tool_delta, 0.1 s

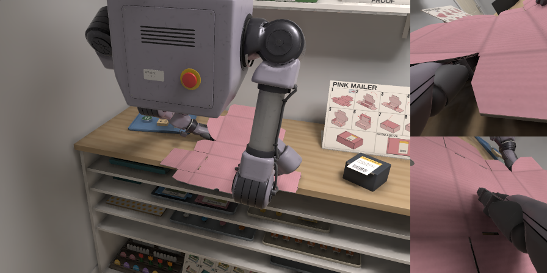R 193 761 1118, -7 99 12, -54 -14 83, 33, tips 56 104 74, 31 146 94, 5 158 96, -20 148 93, -44 119 89. L 49 763 1420, 32 95 1, -95 32 -4, 29, tips 56 -104 74, 30 -143 97, 5 -152 104, -20 -145 97, -44 -120 88. Base. Camera 1593, 0 44 90, 100 -1 0

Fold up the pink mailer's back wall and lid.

R503489515509501501488t500500500i500499502m500494508r500497504l499503496 L499500498500500500501t500500500i500500500m500498497r500500500l499498497 B500500500
